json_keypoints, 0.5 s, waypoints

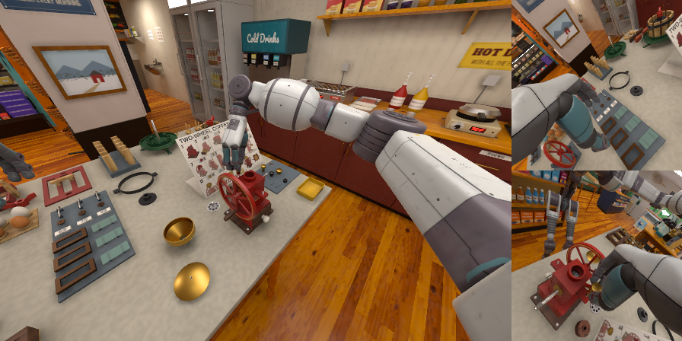R 724 -124 240, 0 0 -100, -75 66 0, 18, tips 22 37 153, 33 75 155, 9 75 155. L 666 424 336, 0 0 -100, -98 -18 0, 83, tips 22 -6 153, 34 -109 155, 9 -109 154. Base. Head -18 37. Camera 212 -27 602, 76 -25 -61, -31 -95 0
{"right": {"points": [724.4, -123.2, 360.0, 738.3, -136.0, 240.0, 709.8, -111.1, 240.0], "thumb": [21.8, 37.1, 152.8], "index": [33.4, 75.2, 154.5], "middle": [8.8, 75.3, 154.5]}, "left": {"points": [666.0, 424.2, 456.0, 615.1, 415.1, 336.2, 716.1, 433.5, 335.8], "thumb": [21.7, -6.4, 153.1], "index": [33.8, -109.4, 154.8], "middle": [9.0, -109.5, 154.3]}, "base": [0.0, 0.0, 0.000], "head": [-0.317, 0.651]}

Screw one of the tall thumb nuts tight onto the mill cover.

{"right": {"points": [726.4, -124.7, 350.2, 734.0, -131.2, 230.1, 716.8, -116.2, 230.3], "thumb": [23.6, 53.9, 148.0], "index": [31.7, 65.5, 151.5], "middle": [8.1, 66.0, 150.4]}, "left": {"points": [666.1, 423.9, 456.1, 615.1, 414.8, 336.2, 716.1, 433.2, 335.9], "thumb": [21.8, -6.4, 153.2], "index": [33.9, -109.9, 154.8], "middle": [9.0, -110.2, 154.1]}, "base": [0.3, -0.1, 0.000]}
